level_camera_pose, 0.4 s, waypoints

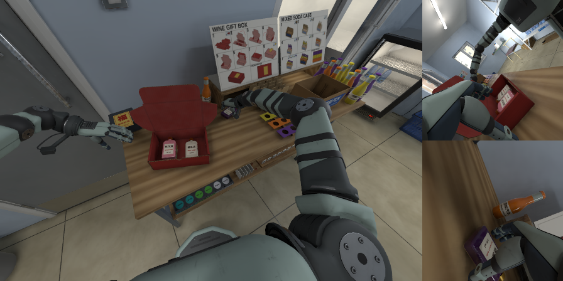R 103 543 637, 5 97 24, -73 -13 67, 76, tips 13 -5 105, 18 84 106, 3 84 106, -10 85 102. L -336 411 306, 34 94 5, -93 35 -11, 81, tips 13 11 103, 18 -89 104, 3 -90 105, -10 -90 102. Base. Camera 1366, 0 79 62, 100 0 0
R526636409505597524427487567076t500500500i500500500m500500500r500500500 L416603327534594505407535489081t500500500i500500500m500500500r500500500 B500500500

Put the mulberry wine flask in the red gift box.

R526635409505597524427487567077
